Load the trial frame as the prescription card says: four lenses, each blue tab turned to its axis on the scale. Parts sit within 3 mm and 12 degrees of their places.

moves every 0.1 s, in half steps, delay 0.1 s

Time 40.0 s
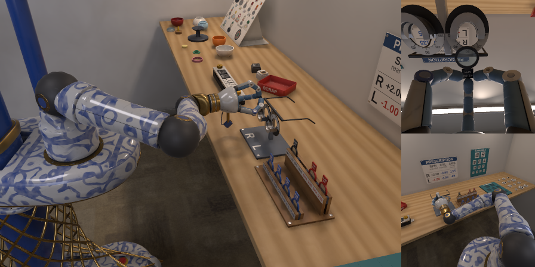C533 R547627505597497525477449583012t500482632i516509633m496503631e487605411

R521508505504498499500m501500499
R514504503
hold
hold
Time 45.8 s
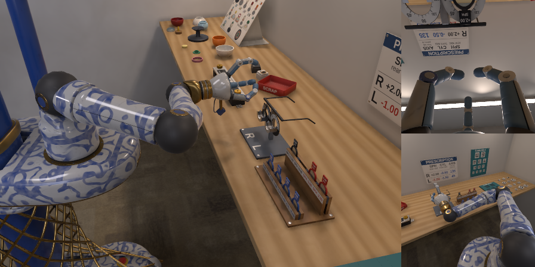C533 R540614504596496526476447581053t500483637i519510643m443533640e486600408

Rt500497504m493504500
Rt500496505m494504499
R502500500t500495505m494503499
R503500503502496499500t500494505m494503499e500490500
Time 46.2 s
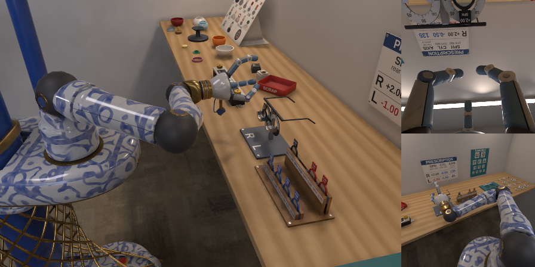C533 R540614504596496526476447581067t500481641i523513646m432539639e486600408

R506502508502490499500t500495504m495503500e499476496
R510504509502486499500m495503499e498458491
R514506510502482500500m495503499e496446491
R519512507501478504500m495503499e493426494
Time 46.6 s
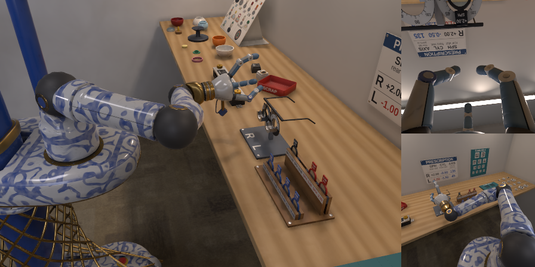C533 R542614505595494532470446579076t500474646i523513647m426543638e486595407

R525520500500476508500m495503499e489414495
R529526489497476514500m495503498e482406496
R534530471493476519500m495503498e474396498
R539534448490482526500m495503498e465386502
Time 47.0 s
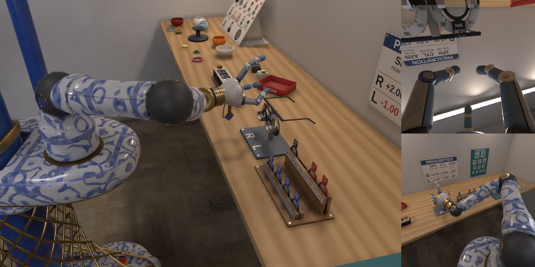C533 R546619506588499547461444573081t500474647i523513647m420546637e483579407

R546534420488490534500m495503498e455382506
R551526389484500539500m495503498e445378516
R553512354482512543500m495503497e435374524
R548494322481526547500m495503497e426378534
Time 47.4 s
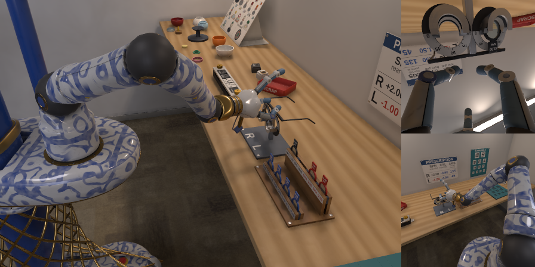C533 R555627490582522553467441574086t500474647i523513647m413550634e475555408

R541480308480540549500m495503497e426388552
R532482349475540552500m495503497e449416574
R523498438473528551500m495503496
R512512517474514549500m496502496
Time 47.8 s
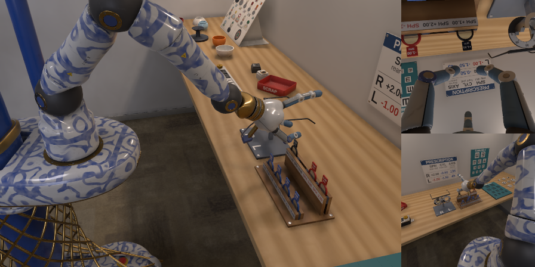C533 R564626453577556530505448585091t500474647i523513647m406554630e461533417

R500510562477506546500
R487496579480502542500e515494602
R478482585482498539500e508496595
R471474586488496534500e503498583
